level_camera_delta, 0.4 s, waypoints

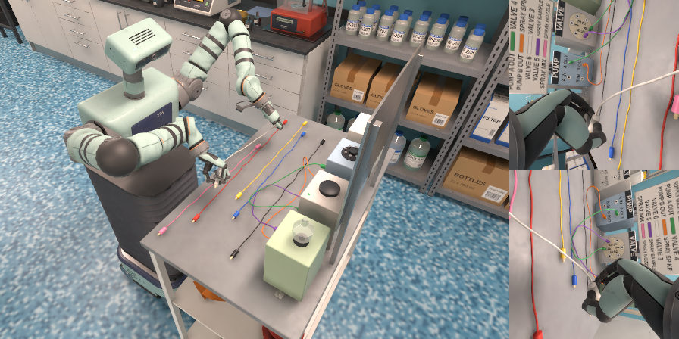R -112 760 737, -4 87 -49, 100 2 -5, 2, tips 16 30 89, 15 51 90, 5 38 53. L 103 761 1064, 38 87 31, -61 -2 79, 2, tips 14 -28 90, 15 -49 91, 5 -38 53. Base. Camera 864, 1 68 73, 100 -1 0

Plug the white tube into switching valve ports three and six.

R525473462501474500498t501510495i502490495m500499501 L498471420499519500498t501490495i502510494m500500500 B500500500
